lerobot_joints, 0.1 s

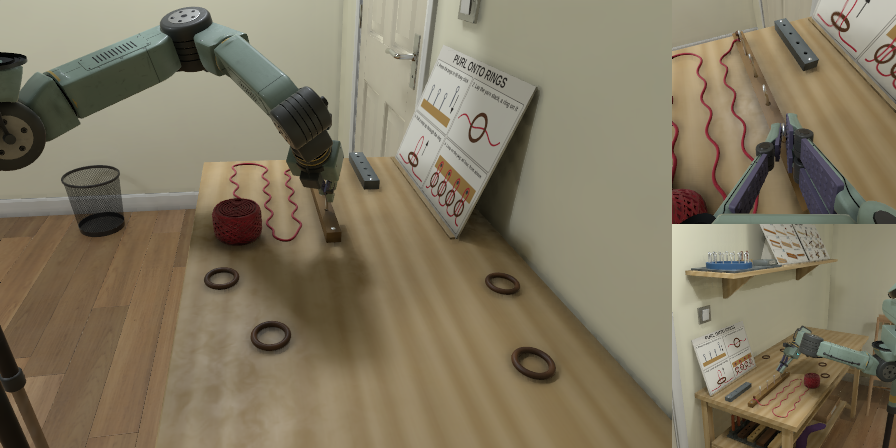R joints -11 109 97 106 104 107 -131, 712 -224 71, 51 43 -75, 64 -77 0, 5. Torso joints 586. Base. Camera 221 -908 462, 53 70 -49, 81 -59 4
{"j1.pos": -10.5, "j2.pos": 108.7, "j3.pos": 96.8, "j4.pos": 105.8, "j5.pos": 104.2, "j6.pos": 107.1, "j7.pos": -130.8, "grip.pos": 4, "t1.pos": 585.5, "forward.pos": 0.0, "left.pos": 0.0, "turn_left.pos": 0.0}

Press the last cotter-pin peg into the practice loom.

{"j1.pos": -10.5, "j2.pos": 108.3, "j3.pos": 97.3, "j4.pos": 105.9, "j5.pos": 104.7, "j6.pos": 106.8, "j7.pos": -131.2, "grip.pos": 0, "t1.pos": 585.5, "forward.pos": 0.0, "left.pos": 0.2, "turn_left.pos": 0.0}
